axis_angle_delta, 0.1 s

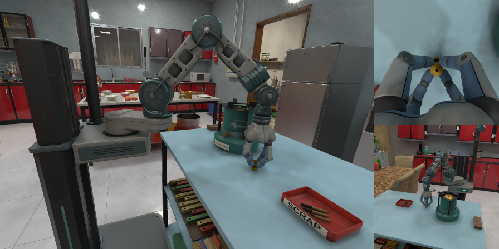R 541 -266 38, 0 0 -100, 99 10 0, 22, tips 0 -20 156, 20 0 157, 0 20 157, -20 0 157. Base. Camera 72 -758 374, 33 90 -29, 94 -34 2

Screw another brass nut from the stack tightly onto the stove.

position: 0.0 0.1 3.3; rotation: 0.01 0.00 1.00 0.5; gripper: 0.7; thumb: 0.0 0.4 -0.2; index: -1.0 0.0 -0.4; middle: 0.0 -0.8 -0.4; ring: 1.0 0.0 -0.4
base: 0.0 0.0 0.0
